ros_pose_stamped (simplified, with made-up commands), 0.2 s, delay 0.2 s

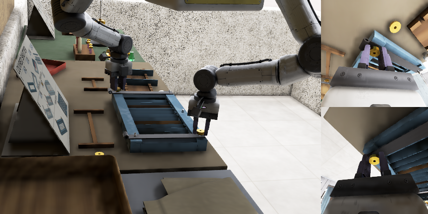R 13 -64 865, 0 0 -100, 67 74 0, 24. L 470 3 869, 0 0 -100, 6 -100 0, 24. Base. Camera -954 761 1412, 77 -53 -36, -53 -84 9
right_pose: {position: {x: 0.0132, y: -0.0644, z: 0.8648}, orientation: {x: -0.358, y: -0.934, z: 0.000, w: 0.002}}
right_gripper: {position: 0.0244}
left_pose: {position: {x: 0.4705, y: 0.0034, z: 0.8686}, orientation: {x: 1.000, y: 0.028, z: -0.001, w: 0.001}}
left_gripper: {position: 0.0244}
base: {forward: 0.0000, left: 0.0000, turn_left: 0.000}

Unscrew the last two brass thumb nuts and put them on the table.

right_pose: {position: {x: 0.0151, y: -0.0642, z: 0.8658}, orientation: {x: -0.002, y: -1.000, z: -0.001, w: 0.001}}
right_gripper: {position: 0.0205}
left_pose: {position: {x: 0.4709, y: 0.0027, z: 0.8686}, orientation: {x: 0.924, y: 0.383, z: 0.000, w: 0.000}}
left_gripper: {position: 0.0214}
